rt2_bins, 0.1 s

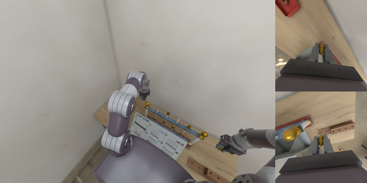R 391 -321 296, 1 0 -100, -12 -99 0, 19. L 508 297 224, 1 1 -100, 66 -75 0, 20. Base. Camera 9 43 972, 55 36 -76, 55 -84 0

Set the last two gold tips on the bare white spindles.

0 130 137 141 129 128 136 254 131 119 140 128 128 122 254 128 128 128
